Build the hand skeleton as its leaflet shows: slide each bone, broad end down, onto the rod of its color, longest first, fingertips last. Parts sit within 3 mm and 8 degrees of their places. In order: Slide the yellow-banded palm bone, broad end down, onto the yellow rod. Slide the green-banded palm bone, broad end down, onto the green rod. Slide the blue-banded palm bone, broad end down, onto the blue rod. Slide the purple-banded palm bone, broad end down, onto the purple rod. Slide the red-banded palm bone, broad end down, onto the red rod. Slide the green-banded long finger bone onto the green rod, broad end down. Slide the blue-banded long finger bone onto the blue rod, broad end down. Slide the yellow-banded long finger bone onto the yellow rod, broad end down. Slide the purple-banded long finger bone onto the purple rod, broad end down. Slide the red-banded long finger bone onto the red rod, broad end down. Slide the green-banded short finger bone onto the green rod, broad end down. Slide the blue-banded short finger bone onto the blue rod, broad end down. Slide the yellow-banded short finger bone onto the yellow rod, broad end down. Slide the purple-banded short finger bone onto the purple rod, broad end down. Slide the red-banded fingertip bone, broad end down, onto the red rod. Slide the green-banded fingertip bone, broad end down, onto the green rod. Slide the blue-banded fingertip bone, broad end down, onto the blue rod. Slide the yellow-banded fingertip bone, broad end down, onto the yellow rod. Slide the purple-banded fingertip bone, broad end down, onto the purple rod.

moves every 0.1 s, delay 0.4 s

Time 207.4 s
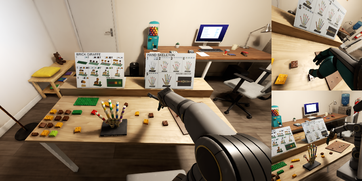C538 R546628367481598508567507574023t513521604i520558605m505557606e539550270

R555531513501504496500
R547529512501503496500
R538527511501503497500
R524521508
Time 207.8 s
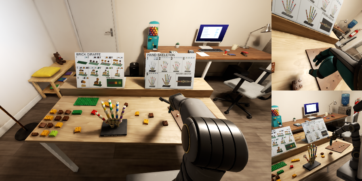C538 R564637370485599509572504570023t513521604i520558605m505557606e537552278

R513515506
R505509503
hold
hold
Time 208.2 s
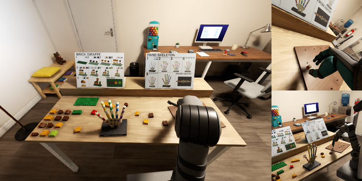C538 R579647374490599510574501567023t513521604i520558605m505557606e537556290

hold
hold
hold
hold
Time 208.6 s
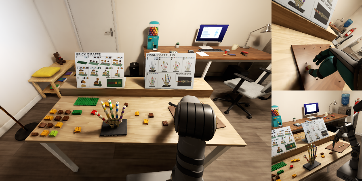C538 R581650375491599511575500566023t513521604i520558605m505557606e538558294

hold
hold
R500499500
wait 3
R498505502
R497511503
R496515504
R496514503
R498509502
R499504501
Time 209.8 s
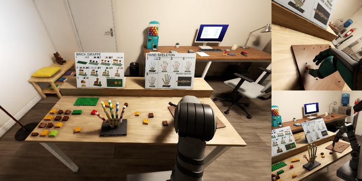C538 R581651375491599511575500566023t513521604i520558605m505557606e538558295

hold
Rt500503500i500497500m500497500
Rt500505500i500495500m500495500
R500500500t500505500m500495500
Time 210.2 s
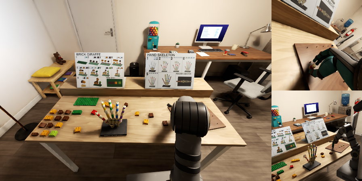C538 R580655376491599511575500566023t513521604i520558605m505557606e537560298

Rt500504500i500495500m500494500
Rt500504500i500495500m500494500
Rt500504500i500495500m500494500
Rt500504500i500495500m500494500
